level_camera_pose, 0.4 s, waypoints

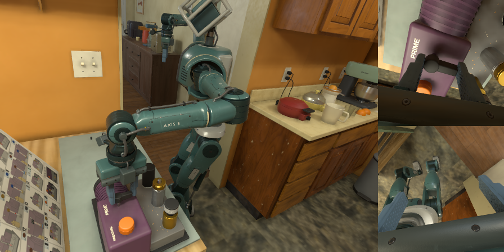R -114 258 1309, 0 100 0, -2 0 100, 110. L -120 449 405, 0 100 0, 80 0 60, 48. Base. Camera 604, 6 47 88, 99 -13 0
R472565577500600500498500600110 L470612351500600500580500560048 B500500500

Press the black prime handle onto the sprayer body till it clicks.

R472564577500600500498500600110 L470616351500600500580500560039
